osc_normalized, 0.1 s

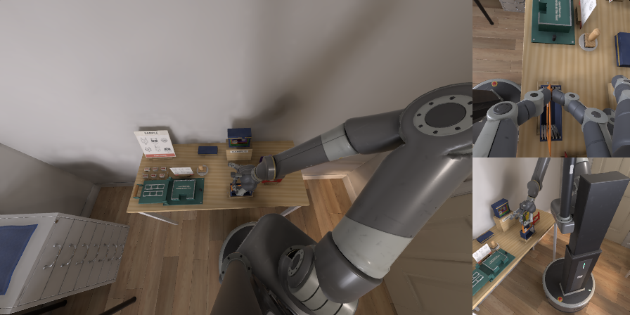R 192 375 179, -27 44 -86, 77 64 8, 0, tips 0 -11 175, 30 101 174, 0 9 177, -30 101 174. Base. Head 40 61. Camera -10 199 938, 37 31 -87, 64 -77 0

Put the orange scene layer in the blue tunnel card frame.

[0.000, 0.002, -0.085, 0.000, 0.000, 0.000, 1.00, 0.000, 0.000, 0.000, 0.000, 0.000, 0.000, 0.000, 0.000, 0.000, 0.000, 0.000, 0.000, 0.000, 0.000, 0.000, 0.000, 0.000]
